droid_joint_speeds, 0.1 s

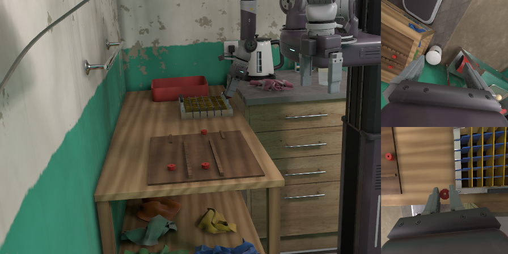R joints 53 19 79 80 116 23 6, 300 -376 116, 40 5 -92, 11 -99 -1, 25. L joints 63 -2 38 115 0 29 -42, 186 433 318, 0 0 -100, -35 94 0, 94. Torso joints 923. Base. Camera 560 1507 571, -4 -95 -30, -100 6 -6

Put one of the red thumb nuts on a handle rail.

[0.20, 0.51, -0.09, -0.46, 0.00, -0.01, 0.07, 0.82, 0.00, 0.01, 0.00, -0.01, 0.00, 0.00, 0.00, 0.00, 0.000, 0.000, 0.000, 0.00]
